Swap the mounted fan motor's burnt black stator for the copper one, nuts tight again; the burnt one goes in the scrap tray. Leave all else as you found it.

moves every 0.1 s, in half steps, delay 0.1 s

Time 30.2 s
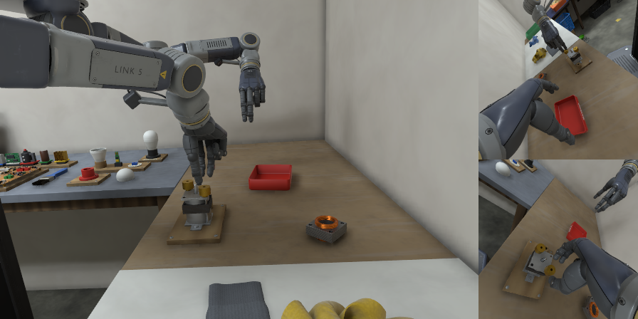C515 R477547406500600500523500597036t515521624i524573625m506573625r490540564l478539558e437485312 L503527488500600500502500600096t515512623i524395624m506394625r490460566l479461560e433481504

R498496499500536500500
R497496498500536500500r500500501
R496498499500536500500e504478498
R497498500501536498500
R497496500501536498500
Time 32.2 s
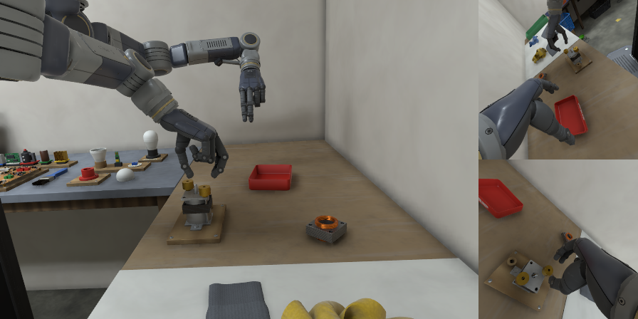C515 R477545406500600500600500496036t515521624i523573625m506573625r490540566l478540559e441483328 L503527488500600500502500600096t515512623i524395624m506394625r490460566l479461560e433481504

R498498499500534500500
R497498498500536500500
R497498498498534499500
R497498500498532499500e500502538
R497498500500532500500
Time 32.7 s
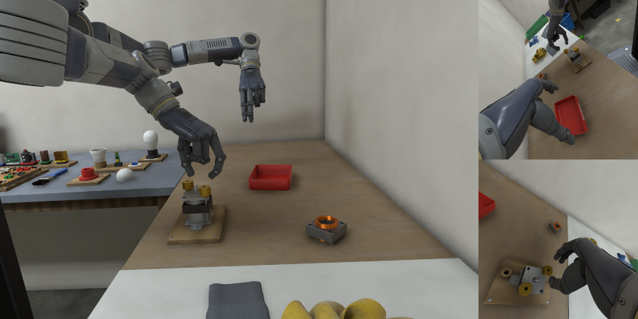C515 R477545406501600500593499464036t515521624i523573625m506573625r490540566l478540559e442485338 L503527488500600500502500600096t515512623i524395624m506394625r490460566l479461560e433481504

R498500499500528500500
R497506498500516500500
R497512498
R498510499
R498506499500500500500
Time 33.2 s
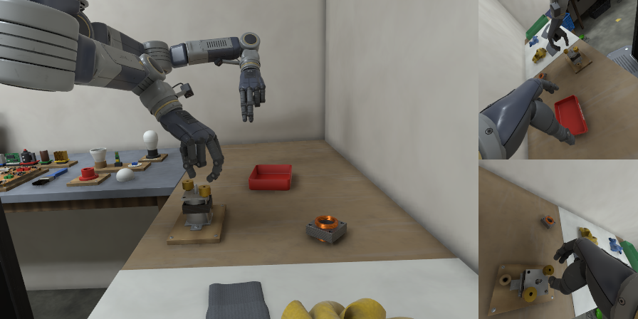C515 R477547406500600500587500452036t515521624i523573625m506573625r490540566l478540559e441486342 L503527488500600500502500600096t515512623i524395624m506394625r490460566l479461560e433481504

hold
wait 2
Rt500499501i500501501m500499500
Rt500492502i499510502m499491496
Rt500480502i496521502m499476478
Rt501472499i494528498m500474462
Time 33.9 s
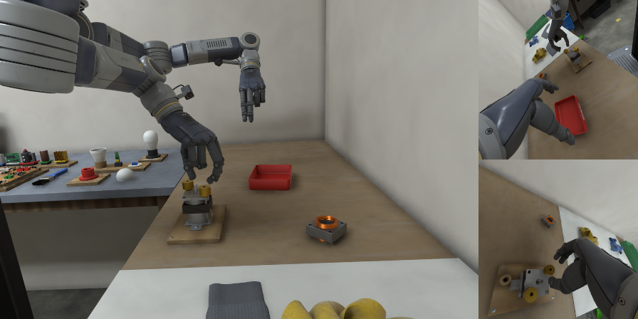C515 R477547406500600500587500451041t514517625i523578627m506567622r490540566l478540559e441487342 L503527488500600500502500600096t515512623i524395624m506394625r490460566l479461560e433481504

Rt501474497i494523496m501481458
Ri495513496m501493474
Rm501499488
Rm500500495
hold
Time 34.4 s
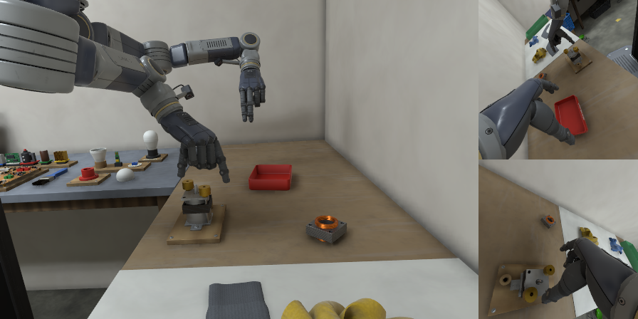C515 R477547406500600500587500451071t515488623i515606623m506543577r490540566l478540559e441487342 L503527488500600500502500600096t515512623i524395624m506394625r490460566l479461560e433481504

Rt500502501i500498501m500500498
Rt500514502i500484502
Rt500517502i500482502
Rt500513501
Ri500490500
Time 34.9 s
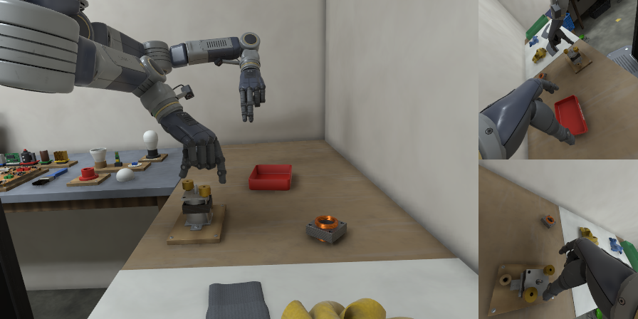C515 R477547406500600500587500451052t515500625i515590626m506544575r490540566l478540559e441487342 L503527488500600500502500600096t515512623i524395624m506394625r490460566l479461560e433481504

Ri500489500
Rt500501498i500489500
Rt500506499i500489500
Rt500509500i500495500
Rt500510500i500496500
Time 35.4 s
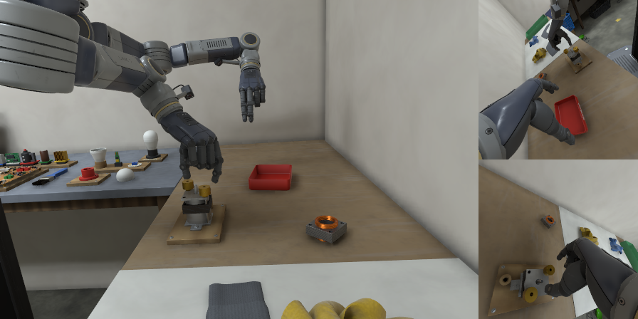C515 R477547406500600500587500451036t515507625i515575626m506544574r490540566l478540559e441487342 L503527488500600500502500600096t515512623i524395624m506394625r490460566l479461560e433481504

Rt500511500
Rt500505500
Rt500507499i501490498m500500499r500500499l501500499
Rt500503500i500499500m499500500r499500500l501499500
Rt500509498i500493498m500500499r500500499
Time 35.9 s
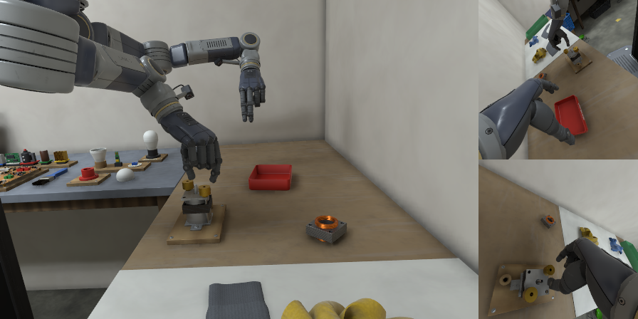C515 R477547406500600500587500451021t515519624i516568625m506543574r490540566l479540559e441487342 L503527488500600500502500600096t515512623i524395624m506394625r490460566l479461560e433481504

Rt499501500i499505501m500500501r500500501
hold
Rt500497501
hold
Rt500501500i500499500
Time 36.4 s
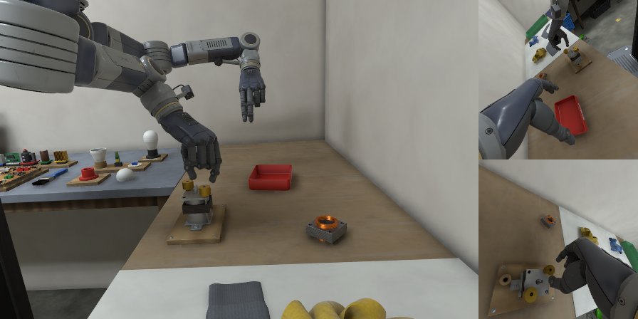C515 R477547406500600500587500451021t515521624i515572626m506543575r490540566l479539559e441487342 L503527488500600500502500600096t515512623i524395624m506394625r490460566l479461560e433481504

R497508498t500501500
R497524498
R497530498e496510505
R496530499e496510505
R497520500e498508503
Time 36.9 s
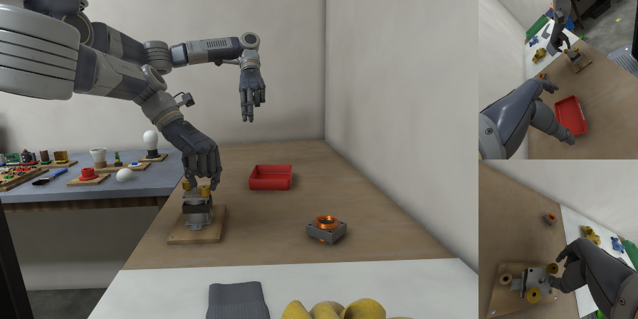C515 R477553405500600500587500451020t515522624i515571626m506543575r490540566l479539559e440489342 L503527488500600500502500600096t515512623i524395624m506394625r490460566l479461560e433481504

R498508499
hold
Rt500505500i500494500
hold
Rt500505500i500494500
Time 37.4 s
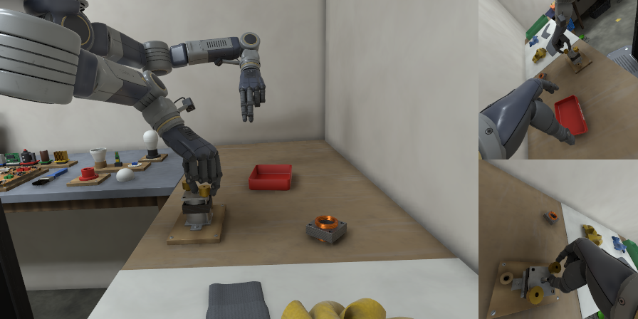C515 R477554405500600500587500451015t515525624i515567626m506543575r490540566l479539559e440489342 L503527488500600500502500600096t515512623i524395624m506394625r490460566l479461560e433481504

Rt500505500i500493500
Rt500504500i500493500
Rt500504500i500498499
Rt500505499i501492498m500500499r500500499
Rt501513496i503484495m500500497r500500497l500501498
Rt502520493i504477492l501500497
Rt502521493i504477491m500500497r500500497
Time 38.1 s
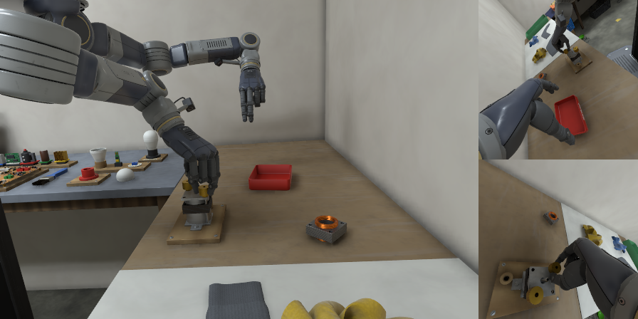C515 R477554405500600500587500451008t515530624i516563626m506544572r490540564l479539557e440489342 L503527488500600500502500600096t515512623i524395624m506394625r490460566l479461560e433481504

Rt502522493i504476491m500500497r500500497l501500497
Rm500500497r500500497
Rm500500497r500500497l500500498
Rm500500497r500500497l500500498
hold
Rt503521493m500500497r500501497l500501498
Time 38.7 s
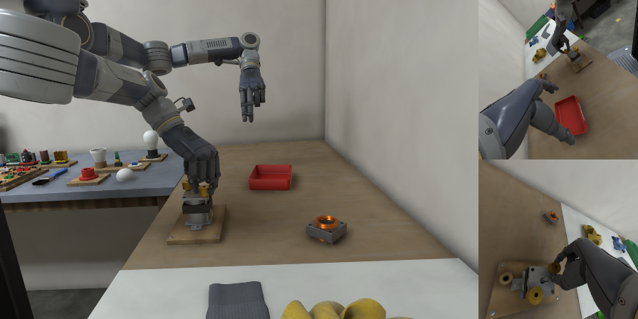C515 R477554405500600500587500451008t515530624i518563626m506544568r490540560l479539554e440489342 L503527488500600500502500600096t515512623i524395624m506394625r490460566l479461560e433481504

R497498500502496501500
R497498500502484501500t504521493m500500497
R497498500500444500500e504488450
R497498500500408500500t505521493m500501498r499501499l500501499
R497498500502392501500e499474402
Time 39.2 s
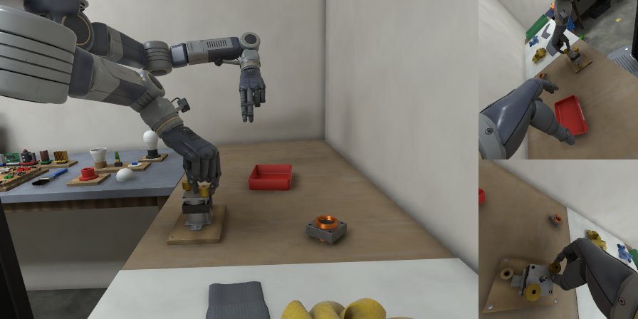C515 R477554405500600499598500479008t514530624i518563626m506544564r490540557l479540552e441487331 L503527488500600500502500600096t515512623i524395624m506394625r490460566l479461560e433481504

R494498501502394501500
R493498502501404498500r500502499l500501499e492470430
R492500501502414501500e498454455
R492500501500424503500
R490498500502436501500e502466488
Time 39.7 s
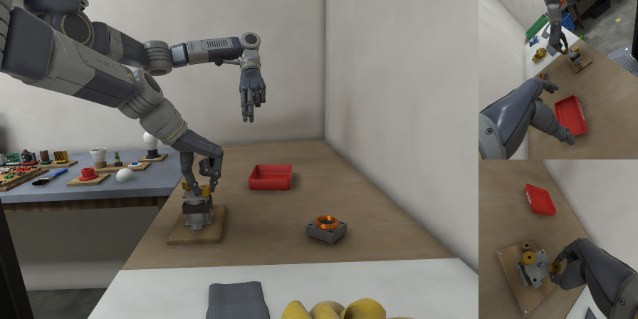C515 R477554405500600499577500564008t515531624i518564626m506545563r490543556l478542551e440477315 L503528488500600500502500600096t515512623i524395624m506394625r490460566l479461560e433481504

R491498498502444501500e501482496
R491500498500446503500t506520493
R491500498500446503500
R491500498499444502500e490564503
R490500500499440502500e486580512
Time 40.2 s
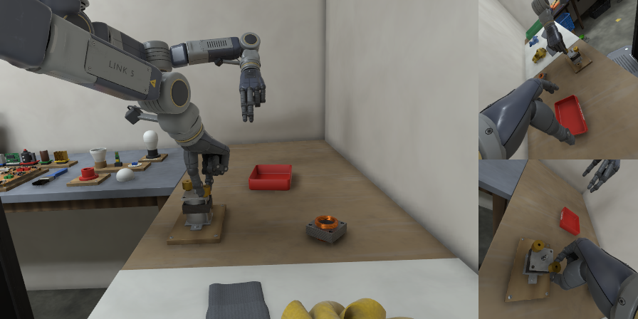C515 R478554406501600500533500594008t516531624i518564627m506545563r490543556l478542551e438482313 L503528488500600500502500600096t515512623i524395624m506394625r490460566l479461560e433481504

R488500498500438503500e488576528
R490500497499426504500e499546553
R488500496498410503500
R488500496498424503500
R489500494499462504500
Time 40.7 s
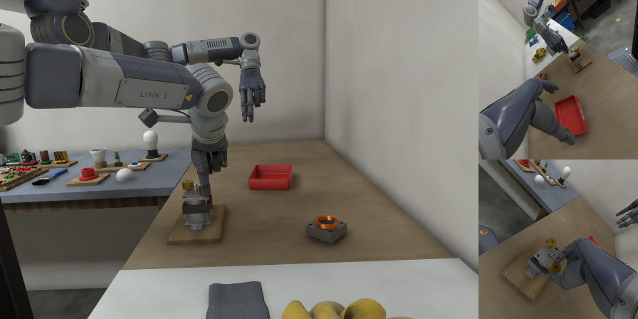C515 R478554406502600501465500594008t516531624i518563626m506545563r490543556l478542551e439492327 L503528489500600500502500600096t515512623i524395624m506394625r490460566l479461560e433481504

hold
R488498493499498502500
hold
R489500494t507521493
R491500495498502503500t503511497i500487496
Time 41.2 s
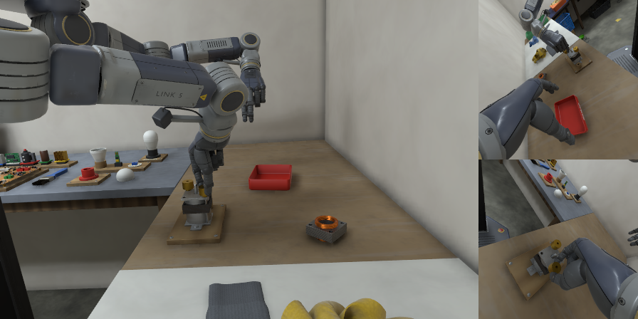C515 R478554406501600501456499590008t516531624i518563626m506545563r490543556l478542551e439492328 L503528488500600500502500600096t515512623i524395624m506394625r490460566l479461560e433481504

R491498495498506503500t499500500i500500501
R494500495498528503500t500499500i500502500
R494502495497564500500t501498500i501503500e489504443
R495500496499584502500t501497500i500503499e486494428
R497498498502580501500t501494500i500506499m500499503r500499502l500499501
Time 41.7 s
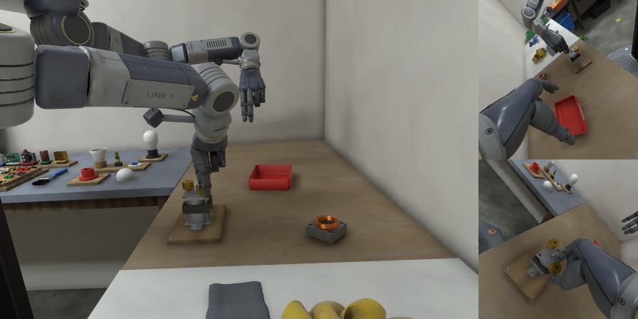C515 R477554406501600499488501599012t515528624i518567627m506545563r490543556l478542551e437492318 L503527488500600500502500600096t515512623i524395624m506394625r490460566l479461560e433481504

R498498499500570500500t500496500i498504499m500500506r500497503l501497503
R497498500500566500500t500498500i498502499m500500506r500498506l500499504e497482478
R494500501500566500500i498499500m500500506r500499504l500499503e493508487
R494498501502568501500m500499505r500500503l500500506e486540499
R497498500501570498500m500500502r500500502e476568511
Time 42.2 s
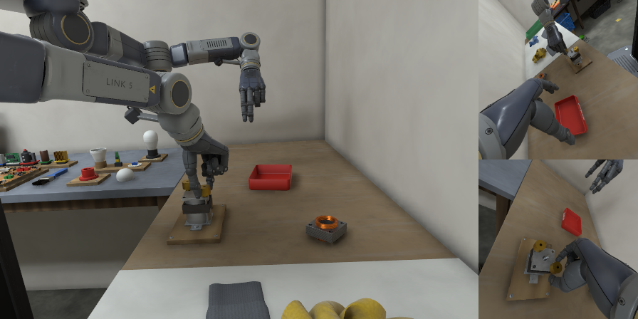C515 R477554406500600499551501586018t516524625i515571626m506544570r490540561l478540555e434493311 L503528488500600500502500600096t515512623i524395624m506394625r490460566l479461560e433481504

R500498500500578497500m500500502r500500502e468590533
R501500498500592500500i500499499m500500502r500500502e472584554
R500500497500602500500r500500502
R498500499498606499500r500500502
R498500499498610499500t500505500i500496500r500500502e510506603
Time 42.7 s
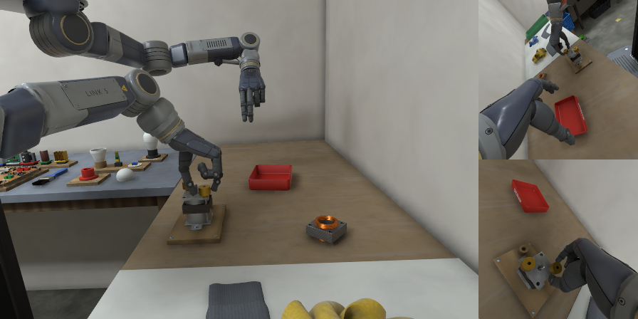C515 R477554406500600501598500519017t516524625i515569625m506543574r490540564l478540559e429510327 L503527488500600500502500600096t515512623i524395624m506394625r490460566l479461560e433481504

R497500498497610500500
R497500498497584500500t500505500
R496500499497538500500t500505500i500496500
Rt500502500i500496500
R497498495500496500500t500504499i500496499
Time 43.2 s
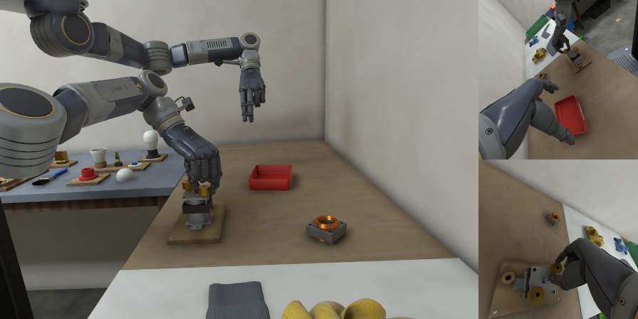C515 R477554406500600500588500452010t515529625i515566626m506543574r490540566l478540559e430510343 L503528489500600500502500600096t515512623i524395624m506394625r490460566l479461560e433481504

R497500498500492500500t500512496i501489496m500500498r500500498l501500498
R497500498500490500500t501520493i503482493m500500497r500500497
R497498498500468500500t501521492i503481493m500500497l501500497e503498467
R498498499500428500500m500500497r500500497
R498498499500402500500t501520493i503481493m500500497r500500497l501500498e495500407
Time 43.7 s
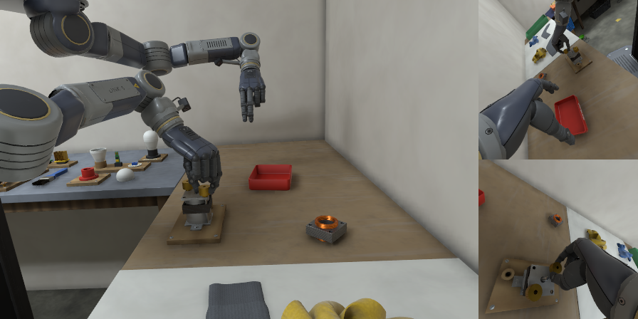C515 R477554406500600500596500472008t516531624i515564625m507544571r490540563l479540557e430510334 L503528489500600500502500600096t515512623i524395624m506394625r490460566l479461560e433481504

R497498498500394500500m500500497l500500498
R498498499500396500500m500500497r500500497l500500498e494484418
R498498499502404501500
R496498499502410501500m500500497r500501497l500501498e505468453
R496500499502416501500
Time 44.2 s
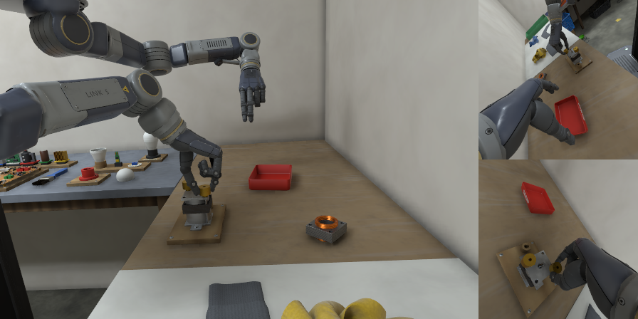C515 R477554406500600499578501562008t516531624i516564625m507544567r490540559l479540554e429505314 L503527488500600500502500600096t515512623i524395624m506394625r490460566l479461560e433481504

R497500498502422501500i503480493m500500497r500501498l500501498
R497498498502424501500e517472504
R498498499500424500500
R498498499500424500500m500501499r499501499l500501499
R497500498499418502500
